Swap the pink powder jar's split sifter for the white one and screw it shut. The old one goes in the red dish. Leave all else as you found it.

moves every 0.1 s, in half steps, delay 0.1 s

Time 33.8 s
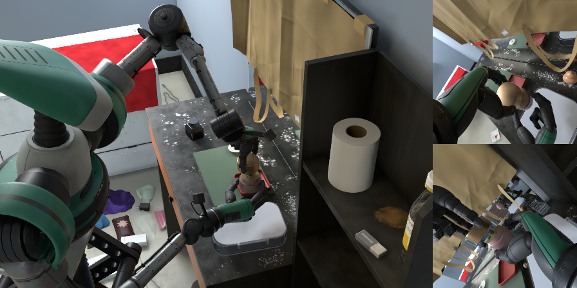C537 R511757537531500595595500469053t516513624i524580625m506580625r490543556l478542551e414761440 L507736546500600500457500410052t516487625i524420626m506421625r490458556l478459551e456659593

L460506547500554500500e421550593
L466522543502556501500e421576586
L469532537502556501500
L473538530500556500500
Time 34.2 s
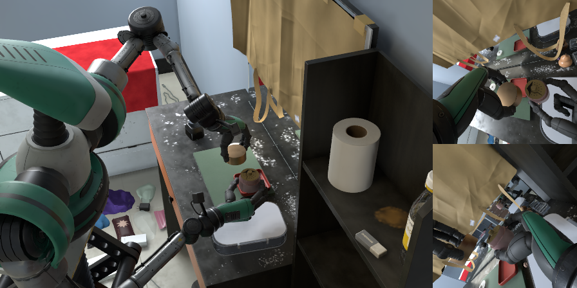C537 R511757538531500595595500469053t516513624i524580625m506580625r490543556l478542551e414761441 L499740555500600500423500436052t516487624i524420625m506421625r490457556l478459551e438675612

L479536523500554500500
L490522514500534500500
hold
hold
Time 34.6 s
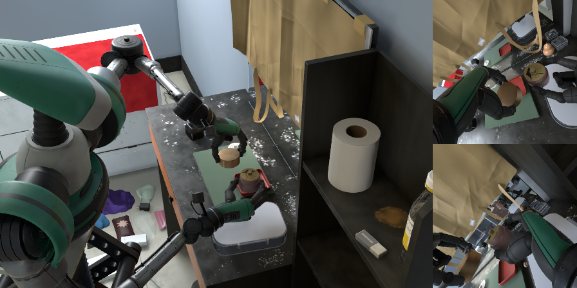C537 R511757538531500595595500469053t516513624i524580625m506580625r490543556l478542551e414761441 L496745559500600499409500458052t516487624i524420625m506421625r490457556l478459551e424695618

L500500500
hold
hold
Lt500470494
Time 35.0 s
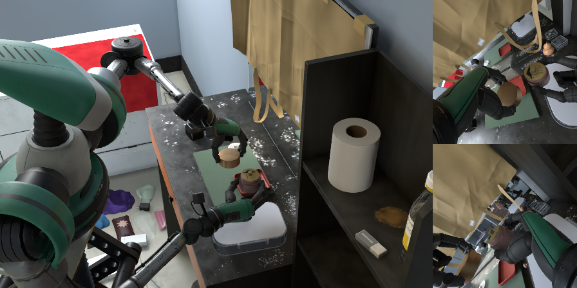C537 R511757538531500595595500469053t516513624i524580625m506580625r490543556l478542551e414761441 L496745559500600500410500457052t516487624i524420625m506421625r490457556l478459551e424695618

hold
L501506504502506501500
L503518513500516500500
L503532521500530500500
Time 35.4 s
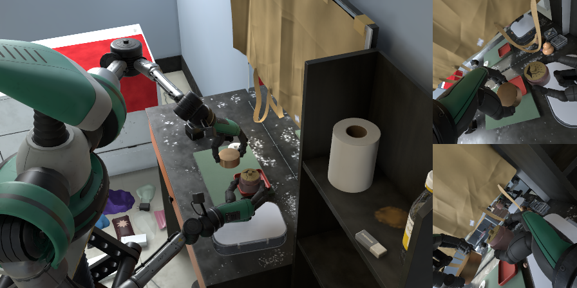C537 R511757538531500595595500469053t516513624i524580625m506580625r490543556l478542551e414761441 L497748560499600500406499465052t514488624i524420625m506421625r490457556l478459551e421700619

L501542527500542500500e420582491
L497548528500550500500e410568486
L491548525501552498500
L489544520501554498500
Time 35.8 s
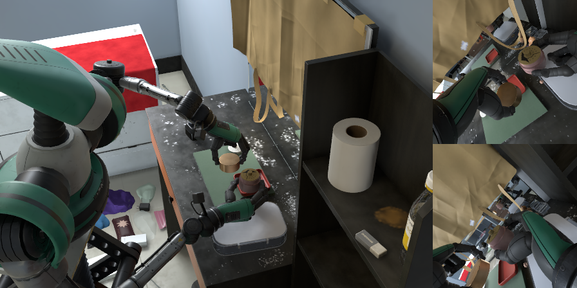C537 R511757538531500595595500469053t516513624i524580625m506580625r490543556l478542551e414761441 L496757566499600500400499497052t514488624i524420625m506421625r490457556l478459551e403715616

L486542515500554500500t503470494
L484544512500554500500
L481544509501554498500
L478546506501552498500
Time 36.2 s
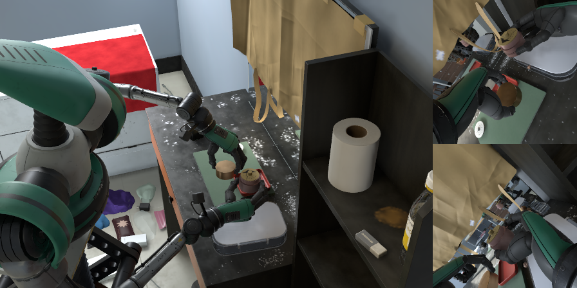C537 R511757538531500595595500469053t516513624i524580625m506580625r490543556l478542551e414761441 L492768569500600500409500541052t515488624i524420625m506421625r490457556l478459551e394716614

L476548504500552500500e488498499
L479550503500548500500e499506498
L485548500500538500500e508504500
L490540499500526500500
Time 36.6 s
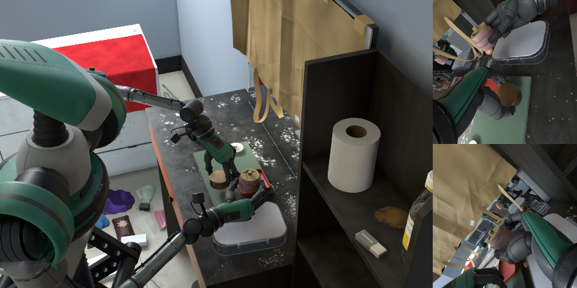C537 R511757538531500595595500469053t516513624i524580625m506580625r490543556l478542551e414761440 L488778569500600500425500566052t515488624i524420625m506421625r490457556l478459551e394717614

L496528499
L498516499
hold
hold
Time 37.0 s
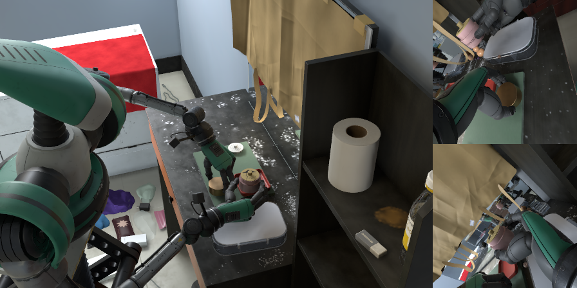C537 R511757538531500595595500469053t516513624i524580625m506580625r490543556l478542551e414761441 L487782569500600500428500570052t515488624i524420625m506421625r490457556l478459551e395717614

L500502500502498501500t501484498i499508499m500508498
L500502500500496500500t501500500i500501500m500501500
Rt503541488 L500500500500496500500t500501500i500499500m500499500
L500498500t500501500i500498500m500498500
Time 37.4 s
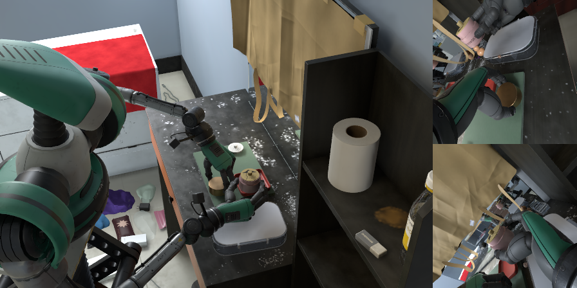C537 R511757538531500595595500469053t516513624i524580625m506580625r490543556l478542551e414761441 L487782569500600500427500568055t515490624i524420625m506420625r490457556l478459551e394717614

L500482500t500501500i500498500m500498500
L501462498t500502500i500497500m500497500
L502436494502508494500t500508500i500492500m500492500r500501502l500501501
L505416489501516490500t500506500m500493500r500502506l501502505
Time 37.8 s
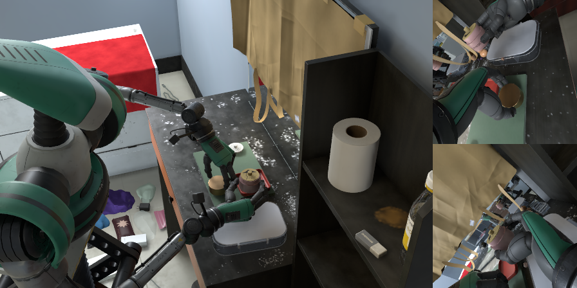C537 R511757538531500595595500469053t515513624i524580625m506580625r490543556l478542551e414761441 L488774569501600501428501569062t515493624i524415625m506416625r490457556l478459551e393717614

L512406478502526486500t500503500i500496500r500501505l500501504
L518404472503532482500r500501503e528486510
L524404465503536480500t500499500r500500502l500500502
L527408460503538480500r500500502
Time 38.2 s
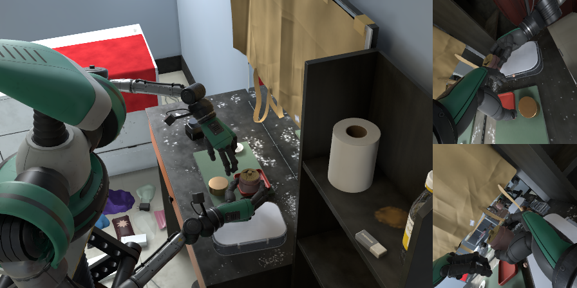C537 R511757538531500595595500469053t515513624i524580625m506580625r490543556l478542551e414761441 L492753563515599501446507584069t515496624i524411625m506411625r490459562l478460556e398715615

L531412454503538480500r500500502
L536420450503538480500r500500502l501500502
L545434442503534480500r500500502
L548450438500530484500r500500502
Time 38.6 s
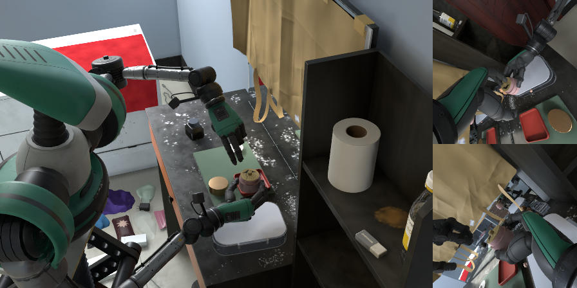C537 R511757538532500595595500468053t515513624i524580625m506580625r490543556l478542551e414761441 L501736551529596497473511596069t515496624i524411625m506411625r490459564l478460558e413706618

L541474447499522487500l500500501
L531494461500512492500r500501501
L516502479
L504502493499502498500l501501501
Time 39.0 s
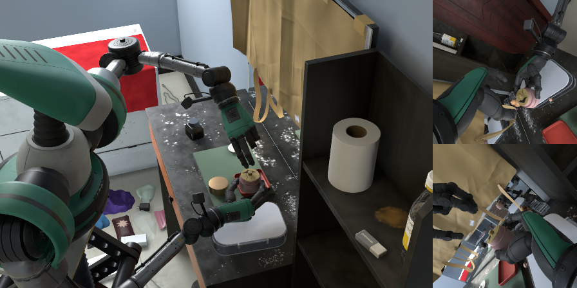C537 R511757538531500595595500469053t515513624i524580625m506580625r490543556l478542551e414761441 L508732543535594495485511598069t515496624i524411625m506411625r490460566l478460559e424694619

hold
hold
L500506500t500497500i500503500m500503500
L502514499t500491500i500508500m500508500
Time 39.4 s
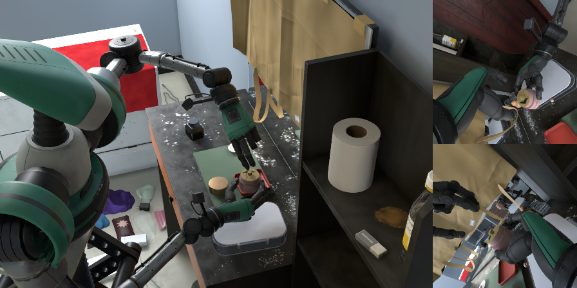C537 R511757538531500595595500469053t515513624i524580625m506580625r490543556l478542551e414761441 L508733542535593494485512598068t515495624i524412625m506412625r490460566l479461560e424695619

L502522499t500488500i500512500m500512500
L502526499t500488500i500512500m500512500
L505530497t500490500i500512500m500512500
L505530497t500490500i500512500m500512500
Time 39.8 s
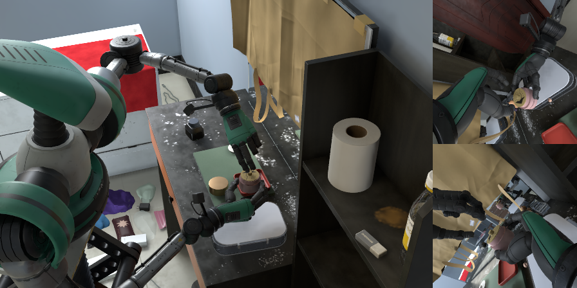C537 R511757538531500595595500469053t515513624i524580625m506580625r490543556l478542551e414761441 L509739542535593494485512598041t515482624i524426626m506426625r490460566l479461560e425694618

L504528499t500491500i500505500m500505500
L504522499t500496500i500505500m500505500
L502516499t500495499i500505499m500504499l500500499
L500510500t500499500i500503500m500502500l500499500
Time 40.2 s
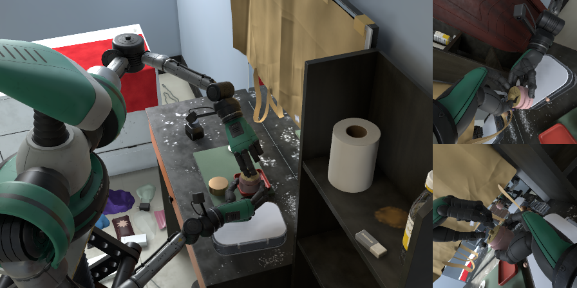C537 R511757538531500595595500469053t515513624i524580625m506580625r490543556l478542551e414761441 L510744542535593494485512598025t515474624i524434625m506434625r490460566l479461560e426693618

L500506500t500496499i500502499m500502499
L500506500t501488497i499505499m500505498r500499498l500499498
L501506498t500499500i500501500m500501500r501500500l500501500
L501506498t500494499i499503500m500503500r500500499l500500499
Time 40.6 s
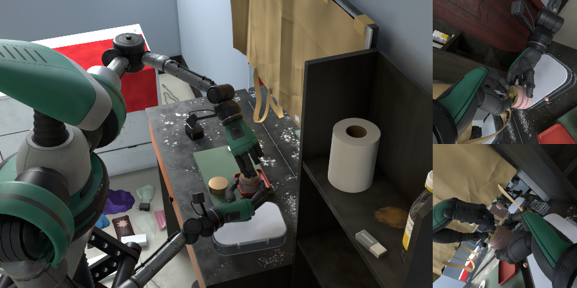C537 R511757538531500595595500469053t515513624i524580625m506580625r490543556l478542551e414761441 L510745542535593494485512598012t516466623i523439624m506438624r490460565l478460558e426692618

Lt499506502i500496501m500497502r500500501l500500501
Lm500497501
Lt500507502r500500501
Li501498500
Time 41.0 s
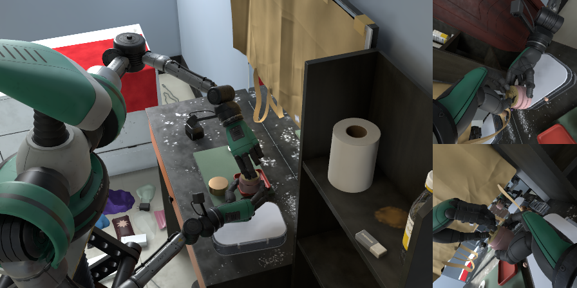C537 R511757538531500595595500469053t514513624i524580625m506581625r490543556l478542551e414761441 L510746542535593494485512598020t514471624i523435625m506435625r490460566l478461559e426692618

Lt501499501i501503500m500503500
Rt506541488 L500500500500496500500t501494500i500505500m500505500
L500500500500494500500t501493500m500505500
Lt501493500i500505500m500506500
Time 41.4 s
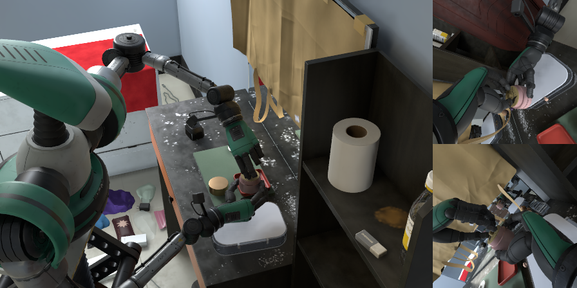C537 R511757538531500595595500469053t514513624i524580625m506581625r490543556l478542551e414761441 L510746542535593495483512598013t514467625i524439625m506439626r490460566l478461559e426693618

Lt501494500i500505500m500506500
Lt501499500i500505500m500506500
Li500506500m500506500
Lt501498499i500501499
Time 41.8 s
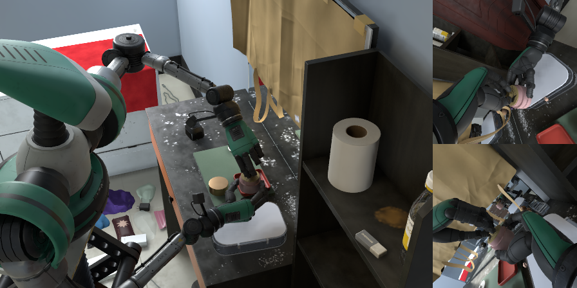C537 R511757538531500595595500469053t514513624i524580625m506581625r490543556l478542551e414761441 L510746542535593495483512598005t514465625i524444626m507446626r490460566l478461559e426693618

Rt507541488 Lt501491498i499502499m500501499r500500499
Lt501488497m500501498r500500497l501500497
Lt502490497i499503499
Lt502492498i499504499r500500497
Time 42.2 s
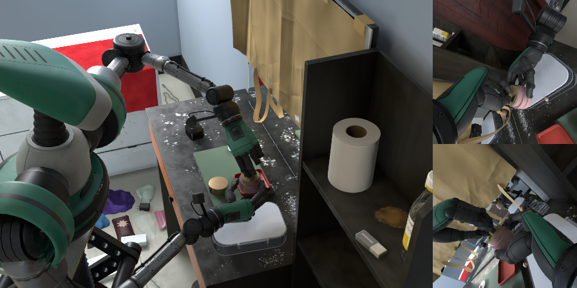C537 R511757537531500595595500469053t516513624i524581625m506580625r490543556l478542551e414761441 L510745542535593495483512598002t514462624i524443626m507447624r490460564l479460557e426693618

Li499505498r500500497l500500498
L500496500l500500498
L500488500r500500497l500500498
L500480500
L499476502t502495499m500500501r500499499l500499499
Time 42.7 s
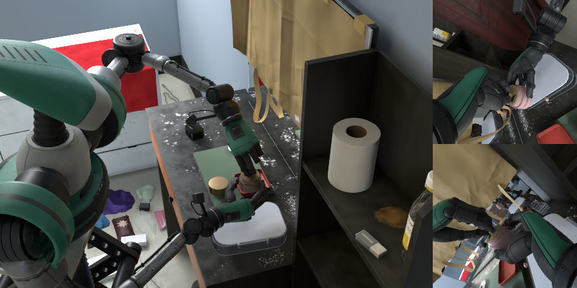C537 R511756538531499595595500469053t517513624i524581625m506580625r490543556l478542551e414761441 L510744542535593495483512598001t514462625i524443626m507448624r490460560l479460555e426693618

L501472513500498500500r500498500
L501472527500494500500
Rt502542488 L504480555500490500500e468534504
L506494578500486500500e456544503
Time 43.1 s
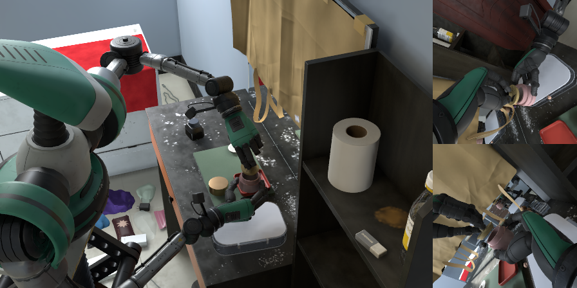C537 R511757538531500595595500469053t517513624i524581625m506580625r490543556l478542551e414761441 L511738546536593496480512597002t514462625i524443626m506448625r490458560l478459554e421698619

L508516587500482500500e452548500
L509534583500480500500t502494498m500500499e457542497
L507556568500478500500t502493498e462534496
L504572553502478501500t501494498r500500499e468526496
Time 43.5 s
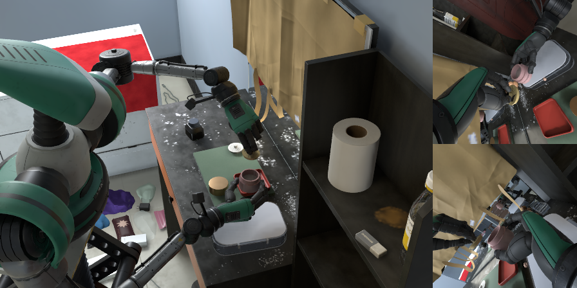C537 R511757538531500595595500469053t516513624i524581625m506580625r490543556l478542551e414761441 L512743565536593500467513593002t514462625i524443626m506448624r490458560l478459554e412707618

L504584538502478501500t501495499e476518496
L503588526501480498500e486510496
L500588515501482498500e490504499
L500582506500484500500t502493498e502500501
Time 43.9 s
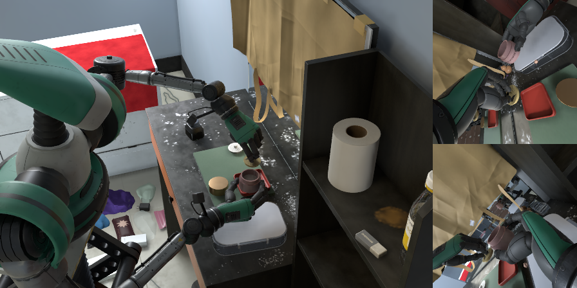C537 R511757538531500595595500469053t516513624i524581625m506580625r490543556l478542551e414761441 L513762572535593506452512587002t514462625i524443626m506448624r490458559l478459554e408710618

L501564502500490500500e508494502
L500544500l500500499
L498522499500498500500t502495498
L498506499t502496499
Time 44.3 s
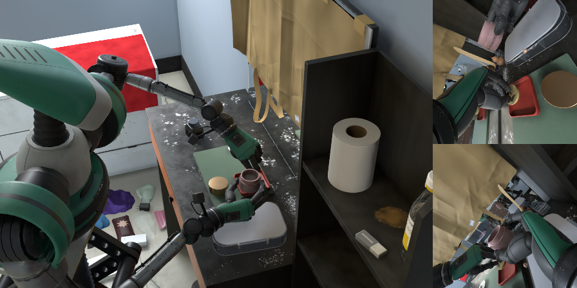C537 R511757538531500595595500469053t516513624i524581625m506580625r490543556l478542551e414761441 L513775573535593508447512584001t514462625i524442626m506448624r490458559l478459553e410709618

Lr500500501l501500501
hold
hold
hold
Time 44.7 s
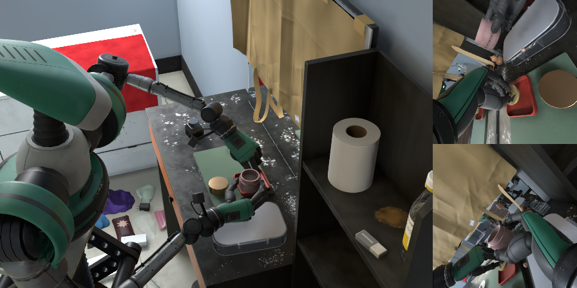C537 R511757538531500595595500469053t516513624i524581625m506580625r490543556l478542551e414761441 L513775573535593509447512584002t514462625i524442626m506448624r490458560l479459554e410709618

L500514500
L500528500
L502528501
L502520501
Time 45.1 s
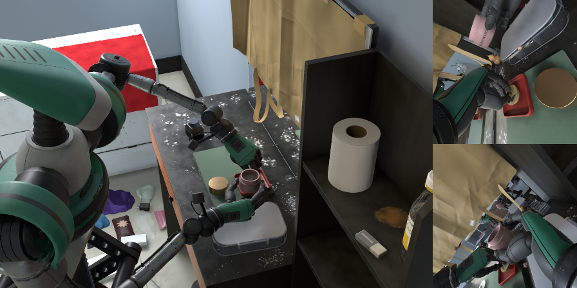C537 R511757538531500595595500469053t516513624i524581625m506580625r490543556l478542551e414761441 L513780573535593509447512584002t514462625i524442626m506448624r490458560l479459554e412708618

L500510500
Lt501495498i500504499m500498501l500500501
hold
hold
L498506501500496500500t501496499i499503499m500500501
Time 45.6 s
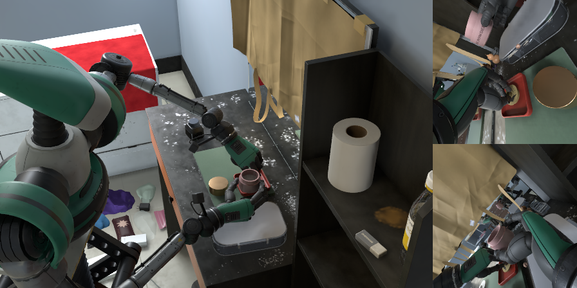C537 R511757538531500595595500469053t516513624i524581625m506580625r490543556l478542551e414761441 L513780573535593508447513584002t514463624i524443625m506448624r490458560l479459555e412708618

L498506501498494499500t500498500i500501500m500501500
Rt502541488 Lt500501500i500499500m500500499
L498504501t500501500i500498500m500499499
L497492503t500502500i500497500m500498500
